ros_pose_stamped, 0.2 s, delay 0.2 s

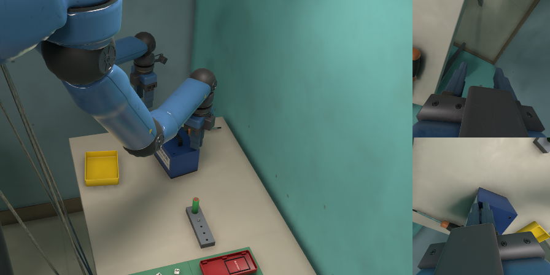R 536 12 110, 0 0 -100, -91 -42 0, 8. L 561 350 60, 0 0 -100, 2 100 0, 55. Base. Camera -215 -873 1076, 52 58 -63, 79 -61 9
right_pose: {position: {x: 0.5360, y: 0.0118, z: 0.1105}, orientation: {x: -0.841, y: 0.540, z: 0.002, w: 0.000}}
right_gripper: {position: 0.0081}
left_pose: {position: {x: 0.5608, y: 0.3496, z: 0.0595}, orientation: {x: 0.009, y: 1.000, z: 0.000, w: 0.001}}
left_gripper: {position: 0.0548}
base: {forward: 0.0000, left: 0.0000, turn_left: 0.000}

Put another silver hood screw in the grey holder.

right_pose: {position: {x: 0.5354, y: 0.0116, z: 0.1181}, orientation: {x: -0.841, y: 0.540, z: 0.002, w: 0.000}}
right_gripper: {position: 0.0000}
left_pose: {position: {x: 0.5609, y: 0.3497, z: 0.0597}, orientation: {x: 0.009, y: 1.000, z: 0.000, w: 0.001}}
base: {forward: -0.0001, left: 0.0000, turn_left: 0.000}
